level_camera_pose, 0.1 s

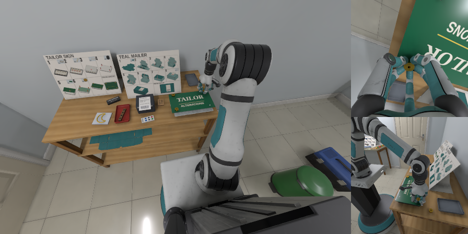R 212 599 653, 1 100 0, -93 1 37, 20, tips 0 -19 146, 16 -6 147, 11 14 146, -10 15 147, -18 -5 146. Base. Head -11 55. Camera 1468, 0 82 57, 100 0 0
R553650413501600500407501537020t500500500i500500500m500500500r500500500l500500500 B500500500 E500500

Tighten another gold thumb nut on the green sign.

R553650413500600500432500573005t500509496i487505493m492491493r508488492l512503493
